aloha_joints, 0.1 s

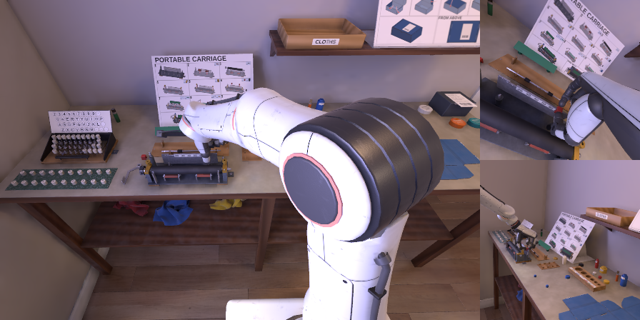R joints -30 12 109 -51 36 55, 624 255 53, 4 0 -100, 100 -5 4, 6, tips 25 47 154, 26 85 156, 10 64 89, -14 61 80, -31 59 72. Torso joints 409. Base. Camera 23 156 628, 71 -2 -71, -2 -100 0
[-0.520, 0.205, 1.910, -0.891, 0.624, 0.956, 0.05, 0.025, 0.047, 0.154, 0.026, 0.085, 0.156, 0.010, 0.064, 0.089, -0.014, 0.061, 0.080, -0.031, 0.059, 0.072, 0.409, 0.000, 0.000, 0.000]

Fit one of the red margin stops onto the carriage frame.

[-0.521, 0.187, 1.895, -0.867, 0.654, 0.910, 0.07, 0.025, 0.044, 0.154, 0.026, 0.087, 0.156, 0.010, 0.063, 0.094, -0.014, 0.059, 0.083, -0.030, 0.057, 0.075, 0.409, 0.000, 0.000, 0.000]
